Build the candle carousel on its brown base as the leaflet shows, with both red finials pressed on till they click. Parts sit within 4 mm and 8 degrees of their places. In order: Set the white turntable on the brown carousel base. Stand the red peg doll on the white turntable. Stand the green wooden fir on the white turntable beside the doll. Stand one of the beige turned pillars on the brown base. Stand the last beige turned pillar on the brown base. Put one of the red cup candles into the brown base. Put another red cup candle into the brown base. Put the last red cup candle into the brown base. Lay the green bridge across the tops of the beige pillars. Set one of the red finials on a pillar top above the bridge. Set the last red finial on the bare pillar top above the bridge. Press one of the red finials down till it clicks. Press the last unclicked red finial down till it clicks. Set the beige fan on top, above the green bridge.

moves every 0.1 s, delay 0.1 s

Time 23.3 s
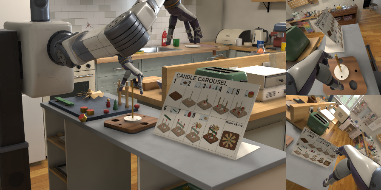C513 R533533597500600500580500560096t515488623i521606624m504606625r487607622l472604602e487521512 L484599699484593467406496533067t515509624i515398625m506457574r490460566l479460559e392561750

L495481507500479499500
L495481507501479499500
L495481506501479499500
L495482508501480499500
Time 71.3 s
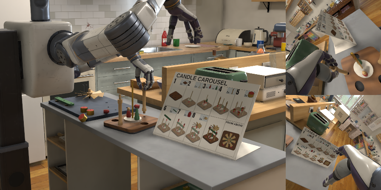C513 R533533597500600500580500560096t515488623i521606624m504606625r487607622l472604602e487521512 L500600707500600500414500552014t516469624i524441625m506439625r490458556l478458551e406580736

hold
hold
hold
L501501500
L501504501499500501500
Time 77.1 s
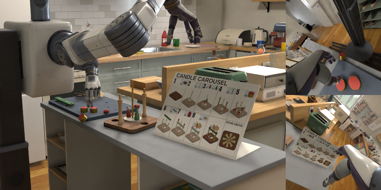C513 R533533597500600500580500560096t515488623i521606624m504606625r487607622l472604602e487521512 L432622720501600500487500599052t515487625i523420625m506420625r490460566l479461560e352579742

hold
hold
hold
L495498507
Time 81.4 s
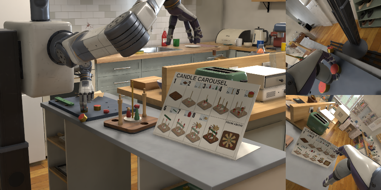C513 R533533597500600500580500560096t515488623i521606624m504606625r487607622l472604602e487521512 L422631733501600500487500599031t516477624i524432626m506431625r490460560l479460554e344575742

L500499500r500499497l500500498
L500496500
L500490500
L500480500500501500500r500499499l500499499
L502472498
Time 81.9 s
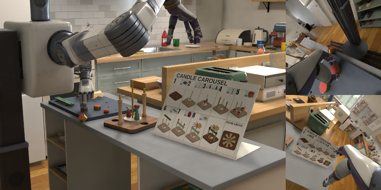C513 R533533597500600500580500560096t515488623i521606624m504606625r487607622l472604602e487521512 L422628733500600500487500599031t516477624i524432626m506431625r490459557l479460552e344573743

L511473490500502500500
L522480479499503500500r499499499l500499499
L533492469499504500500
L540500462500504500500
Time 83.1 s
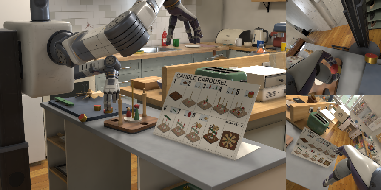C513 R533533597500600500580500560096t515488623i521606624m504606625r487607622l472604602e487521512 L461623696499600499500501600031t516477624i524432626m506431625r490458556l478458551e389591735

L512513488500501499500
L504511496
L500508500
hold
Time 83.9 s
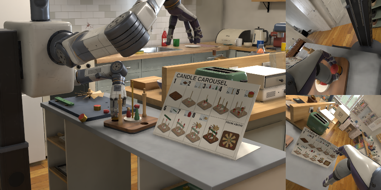C513 R533533597500600500580500560096t515488623i521606624m504606625r487607622l472604602e487521512 L465628692500600499502501600031t516477624i524432626m506431625r490458556l478458551e391593732

L500507500
L500508500
L500509500
L500508500
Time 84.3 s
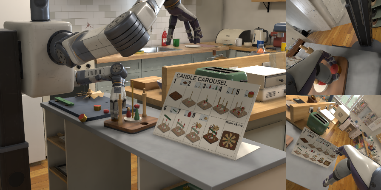C513 R533533597500600500580500560096t515488623i521606624m504606625r487607622l472604602e487521512 L465631692500600499501501600031t516477624i524432626m506431625r490458556l478458551e391594732

L500506500
L500504500
hold
L500501500
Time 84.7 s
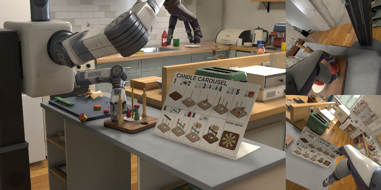C513 R533533597500600500580500560096t515488623i521606624m504606625r487607622l472604602e487521512 L465633692501600499502501600031t516477624i524432626m506431625r490458556l478458551e391595731

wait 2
Lt500491498i499505499m500505499
Lt499500500i500501500m500501500
Lt500502500i500498500m500498500
Lt500504500i500496500m500496500
Lt500509500i500489500m500490500r500501502l500501501
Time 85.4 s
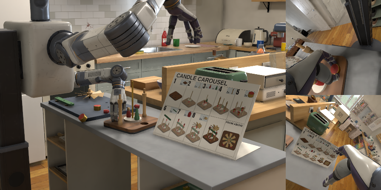C513 R533533597500600500580500560096t515488623i521606624m504606625r487607622l472604602e487521512 L465633692501600499502501600034t515479624i524430626m506429626r490458556l478458551e391595731

Lt500510500r501503503l501503503
Lt500510500i500494500m500495500r500501506l501502505
Lr500501504
Lm500499500r500500503l500500502
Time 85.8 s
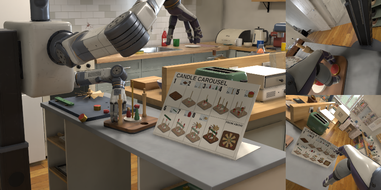C513 R533533597500600500580500560096t515488623i521606624m504606625r487607622l472604602e487521512 L465633692501600499502501600053t515488624i524420626m506421626r490460561l479461555e391595731

Li500501500r500500502l500500502
Lt499500500m500499499r500500502
Lt500497500i500502499m500501499r500500503l500500503
Lt500492499i500504499m500504499r500500501l501500501
Lt500487499i500505499m500506499r500499498l501499498
Lt500487499i500504500r500500497
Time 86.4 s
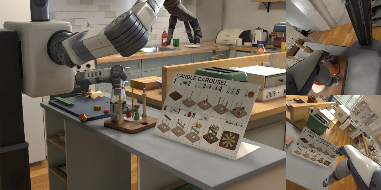C513 R533533597500600500580500560096t515488623i521606624m504606625r487607622l472604602e487521512 L465633692500600499501501600047t515485624i524424625m506423625r490460565l479461558e391595731

Lt500504501i500495501m500496501r500500502l500500502
L500497500t500509501m500494501r500500502l500500502
L500492500t500511501i500495500r500500502l500500502
L499484502t500505500r500500501l500500501
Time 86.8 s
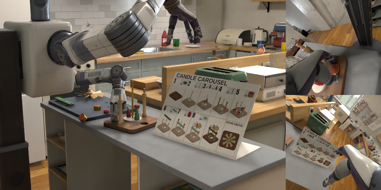C513 R533533597500600500580500560096t515488623i521606624m504606625r487607622l472604602e487521512 L465632692500600499502501600050t515485624i524420626m506421625r490460565l479460558e391594732

L497479505500498500500t500501500
L490480513500494500500t500499500r500500501e486490512
L483484523500489500500
L475488534500484500500t500499500
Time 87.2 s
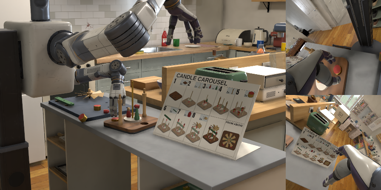C513 R533533597500600500580500560096t515488623i521606624m504606625r487607622l472604602e488521512 L463625695501600499496501600053t515488624i524420625m506420625r490460566l479461559e386591736

L471492540499482500500
L468494544500480500500
L468495544500480501500
L468494544500480501500
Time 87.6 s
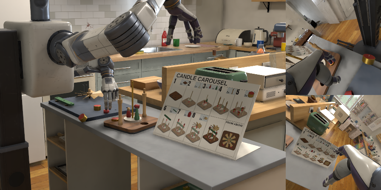C513 R533533597500600500580500560096t515488623i521606624m504606625r487607622l472604602e488521512 L451622711501600499471501596052t515487624i524420625m506420625r490460566l479461559e365586741

L469494543500480501500
L469495542500481501500
L471498539500482500500
L481504527500488500500
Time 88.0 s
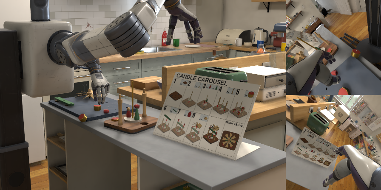C513 R533533597500600500580500560096t515488623i521606624m504606625r487607622l472604602e488521512 L439619728500600499447501585052t515487624i524420625m506420625r490460566l479461559e347576742

L491510513500494500500
L498510504
hold
hold
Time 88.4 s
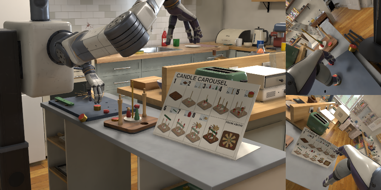C513 R533533597500600500580500560096t515488623i521606624m504606625r487607622l472604602e488521512 L435622733501600499440501580052t515487624i524420625m506420625r490460566l479461559e343575742

hold
L501498504500497500500
L504495511500494500500
L507492520501489501500
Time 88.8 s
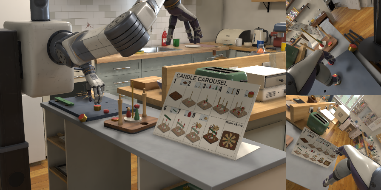C513 R532533597500600500580500560096t515488623i521606624m504606625r487607622l472604602e488521512 L435622734501600499438501578052t515487624i524420625m506420625r490460566l479461559e343575742

L508492524501487501500
L506500518501490500500
L503508509500495500500
L500509502
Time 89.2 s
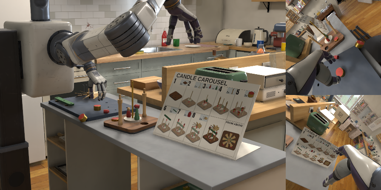C513 R533533597500600500580500560096t515488623i521606624m504606625r487607622l472604602e487521512 L438620742500600500427500569052t515487624i524420625m506420625r490460566l479461559e344575742

L500504500
hold
hold
hold
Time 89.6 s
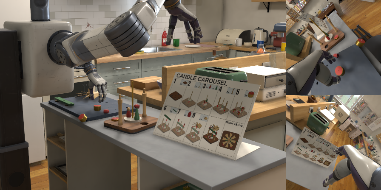C513 R533533597500600500580500560096t515488623i521606624m504606625r487607622l472604602e487521512 L438622742500600500427500568052t515487624i524420625m506420625r490460566l479461559e344575742

L500503500
L500507500
L500512500
L500515501
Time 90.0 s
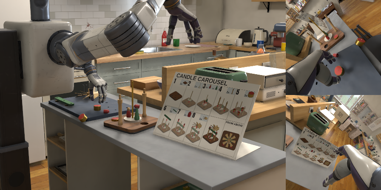C513 R533533597500600500580500560096t515488623i521606624m504606625r487607622l472604602e487521512 L438624742500600500427500568052t515487624i524420625m506420625r490460566l479461559e344576742

L500516501
L500515500
L500511500
L500507500
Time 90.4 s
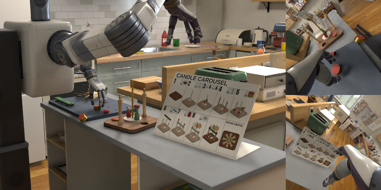C513 R533533597500600500580500560096t515488623i521606624m504606625r487607622l472604602e487521512 L438630742500600500427500568052t515487624i524420625m506420625r490460566l479461559e345578741

hold
hold
hold
Lt500495500i500505500m500505500
hold
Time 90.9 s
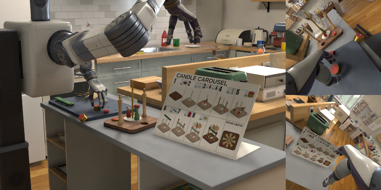C513 R533533597500600500580500560096t515488623i521606624m504606625r487607622l472604602e487521512 L438631742500600500427500568051t515486625i524421625m506421625r490460566l479461559e345579740

Lt500495500i500505500m500505500
Lt500496500i500505500m500505500
Lt500496500i500505500m500505500
Lt500496500i500505500m500505500
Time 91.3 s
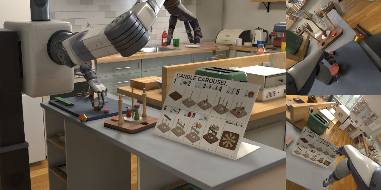C513 R533533597500600500580500560096t515488623i521606624m504606625r487607622l472604602e487521512 L438631742500600500427500568038t515480625i524428625m506428625r490460566l479461559e345579740

Lt500496500i500505500m500505500
Lt500499500i500505500m500502500
Li500501500m501500500
Lt500492498i500502499m500503499r500500499
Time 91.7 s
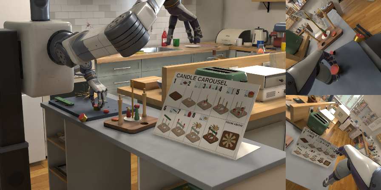C513 R533533597500600500580500560096t515488623i521606624m504606625r487607622l472604602e487521512 L438631742500600500427500568034t515480625i524432626m506431625r490460566l479461559e345579740

Lt501485497i499504499m500506498r500500497l500500497
Li499505499l501500497
Li499506499m500507498r500500497
Lr500500497l501499498
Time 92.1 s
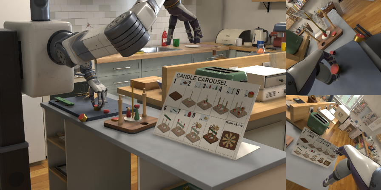C513 R533533597500600500580500560096t515488623i521606624m504606625r487607622l472604602e487521512 L438631742500600500427500568032t515477624i524431625m506430625r490460562l479460556e345579740

Li499507499l500500498
Lt501487497i499507498r500500497l500500498
Lr500500497l500500498
L500499500t501486497m500508497l500499498
L500496500r500499498l500499498
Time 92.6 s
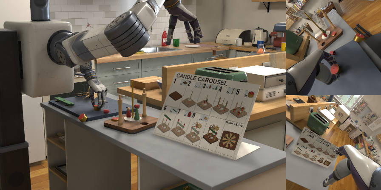C513 R533533597500600500580500560096t515488623i521606624m504606625r487607622l472604602e487521512 L438631742500600500427500568031t515478624i524432625m506431625r490460559l479460553e345579740

L501490499500499500500l500499498
L506484496500497500500
L513480491500495500500t501485497m499507498r499499499l500499499
L525481482500491500500
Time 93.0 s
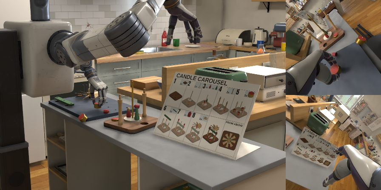C513 R533533597500600500580500560096t515488623i521606624m504606625r487607622l472604602e487521512 L440625741500600500425500566031t516478624i524432625m506431625r490459557l478459551e346578741

L537483474500487500500
L545487468500484500500t501484497m500508498r500499499
L547490467500483500500t501484496i499507498
L547495466500483499500t501483496i499508498m500509497r500499499
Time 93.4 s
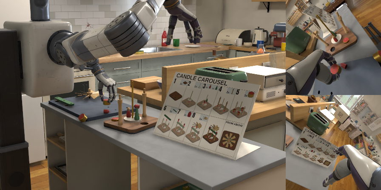C513 R533533597500600500580500560096t515488623i521606624m504606625r487607622l472604602e487521512 L456620730499600500413499550031t516477624i524432625m506431625r490458556l478458551e357583741

L548500466500483499500
L548505466500483499500
L546509468499483500500
L538513473500486500500
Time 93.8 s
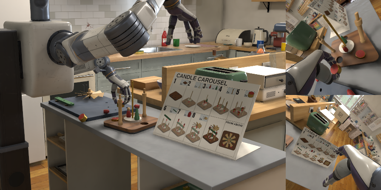C513 R533533597500600500580500560096t515488623i521606624m504606625r487607622l472604602e487521512 L475621717500600499404500528031t516477624i524432625m506431625r490457556l478458551e374592736

L527516480500490500500
L514516489
L504513497500498499500
L500508500
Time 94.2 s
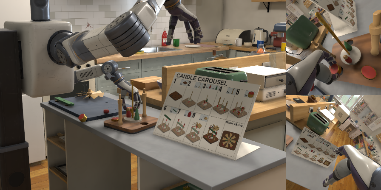C513 R533533597500600500580500560096t515488623i521606624m504606625r487607622l472604602e487521512 L483627711500600499402500519031t516477624i524432625m506431625r490457556l478458551e381597732

hold
hold
hold
L500502500501500500500
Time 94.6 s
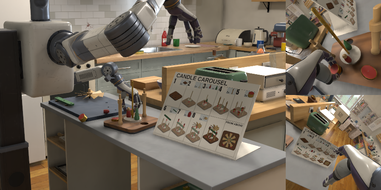C513 R533533597500600500580500560096t515488623i521606624m504606625r487607622l472604602e487521512 L483628711500600499402501519031t516477624i524432625m506431625r490457556l478458551e380597732

L500504500502500500500
L500507500503500500500
L500508500
L500509500
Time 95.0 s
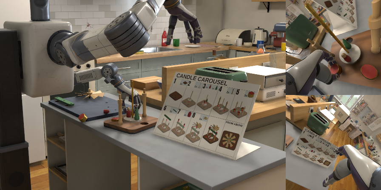C513 R533533597500600500580500560096t515488623i521606624m504606625r487607622l472604602e487521512 L483630711500600502402500519031t516477624i524432625m506431625r490457556l478458551e380597731

L500508500
L500506500
L500504500
hold
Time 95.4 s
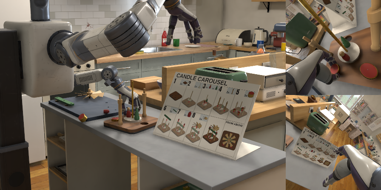C513 R533533597500600500580500560096t515488623i521606624m504606625r487607622l472604602e487521512 L483633711500600502402500519031t516477624i524432625m506431625r490457556l478458551e379598730

hold
Lt500487497i499506499m500507498
L500501500t500496499i500502499m500502499
Lt500501500i500499500m500499500
Lt500503500i500497500m500497500
Lt500505500i500495500m500495500
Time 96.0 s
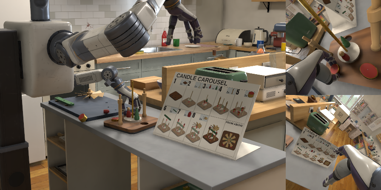C513 R533533597500600500580500560096t515488623i521606624m504606625r487607622l472604602e487521512 L483633711500600502402500519034t515478624i524430625m506429625r490457556l478458551e380598730

Lt500509500i500490500m500491500r500500503l501502502
Lt500509500i500489500m500493500r500501504l500501503
Lt500508500i500491500r500502507l501502506
Li500494500r500501504l500501505
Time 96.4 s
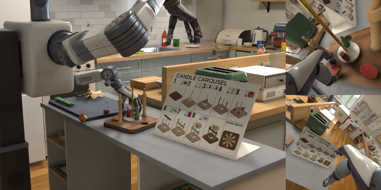C513 R533533597500600500580500560096t515488623i521606624m504606625r487607622l472604602e488521512 L483633711500600502402500519051t515487624i524420625m506422625r490458559l478459553e379598730

Lt499500500r500500503l500500502
Lt500497500i500501500r500501504l500500503
Lt500493500m500501500r500501503
Lt501488499i500506500m500504499r500500499l501500500
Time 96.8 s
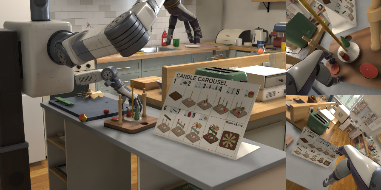C513 R533533597500600500580500560096t515488623i521606624m504606625r487607622l472604602e487521512 L483633711501600502402500519055t515489624i524417625m506421625r490459564l478460557e379598730

Lt501484498i499508500m500507498r500500497l501500497
Lt501488499m500505499
Lt499508501i500499500m500496501r500500502l500500502
Lt500511501r500500502l500501502
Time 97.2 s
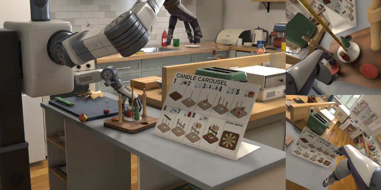C513 R533533597500600500580500560096t515488623i521606624m504606625r487607622l472604602e488521512 L483633711500600502402500519036t515476624i523424625m506427624r490460563l479460556e379598730

Lt500512501r500500502l500500502
Lt500509500r500500501l500500501
R500498500 L500499500e500496502
R500491500e500491500 L500492500e499490502
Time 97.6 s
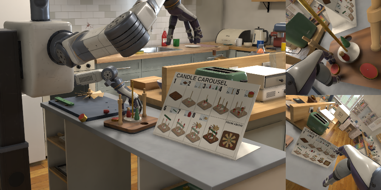C513 R533533597500600500580500560096t515488623i521606624m504606625r487607622l472604602e487521512 L483633711500600502402500519053t515489624i523421625m506421625r490460565l479461559e380598731

R500482500e500482500 L500483500t500498500e500482501
R500475500e499474500 L500474500t500496500e500477501
R500472500e498470500 L500471500t500496500e501475502
R500473500e498472500 L500472500t500497500e501476501
